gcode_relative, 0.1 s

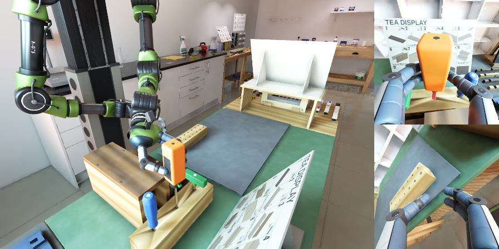R 325 27 58, 78 5 -63, -40 -74 -55, 26, tips 0 -22 145, 12 22 147, -12 21 147. L 664 -259 218, 92 -11 -38, -15 -99 -5, 35, tips 0 24 142, 12 -28 147, -12 -28 147. Base. Camera 932 -538 534, -55 70 -46, 79 61 -1

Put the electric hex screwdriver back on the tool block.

T1 G91 G1 X0.0 Y0.0 Z0.0 A0.0 B0.0 C0.0 S26.5
T2 G91 G1 X-0.1 Y-0.1 Z-1.2 A0.0 B0.0 C0.0 S20.1
